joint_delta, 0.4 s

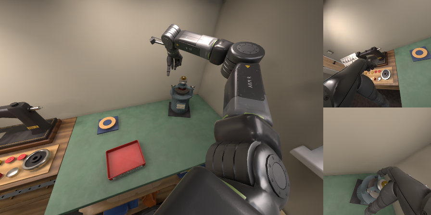R joints 129 63 -124 72 -107 84 -109, 508 -581 361, 0 4 -100, 42 -91 -4, 96, tips 15 -12 123, 24 105 124, 6 106 125, -10 40 67, -21 39 60. L joints 112 37 -85 95 -103 86 -122, 530 145 418, 0 0 -100, -100 0 0, 96, tips 15 12 123, 21 -106 124, 4 -106 125, -13 -107 122, -28 -104 102. Torso joints 347. Base. Head -44 40. Camera 58 -61 648, 54 -53 -65, -69 -72 1

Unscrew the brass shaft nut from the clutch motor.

R513504445389475514527500t500500500i500500500m499500500r500500500l500500500 L500501500499501500499500 B500500500
